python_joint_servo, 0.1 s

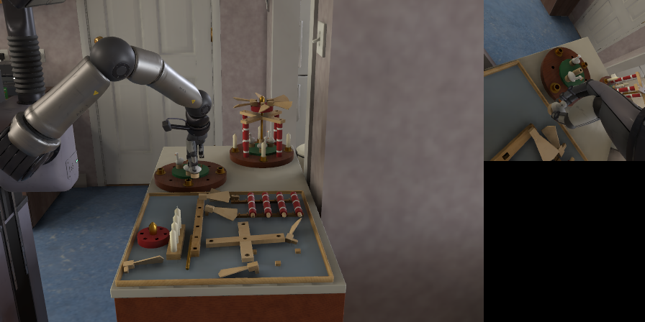R joints 137 -3 43 93 -7 -41 -60, 415 125 99, 3 -24 -97, -15 96 -24, 13, tips 13 26 104, 20 51 105, 5 53 105, -8 36 47. Torso joints 688. Base. Camera 516 -1157 598, 2 94 -35, 100 -3 -1
arm.servo_j([2.383, -0.055, 0.747, 1.616, -0.131, -0.722, -1.055])
arm.gripper.move(0.013)
arm.move_thumb(0.013, 0.026, 0.104)
arm.move_index(0.020, 0.051, 0.105)
arm.move_middle(0.005, 0.053, 0.105)
arm.move_ring(-0.008, 0.036, 0.047)
torso.move(0.688)
base.move(0.000, 0.000, 0.000)

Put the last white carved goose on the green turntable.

arm.servo_j([2.391, -0.052, 0.751, 1.610, -0.129, -0.736, -1.053])
arm.gripper.move(0.000)
arm.move_thumb(0.013, 0.038, 0.101)
arm.move_index(0.019, 0.044, 0.103)
arm.move_middle(0.005, 0.049, 0.104)
torso.move(0.714)
